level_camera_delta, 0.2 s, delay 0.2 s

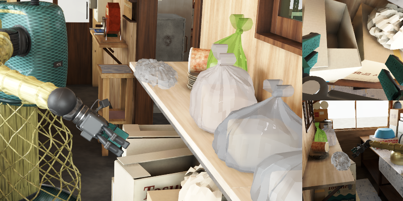R -59 549 1406, 83 56 -3, 6 -14 -99, 112. Camera 1580, 1 28 96, 100 -4 0

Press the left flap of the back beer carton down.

R454482489500499500500
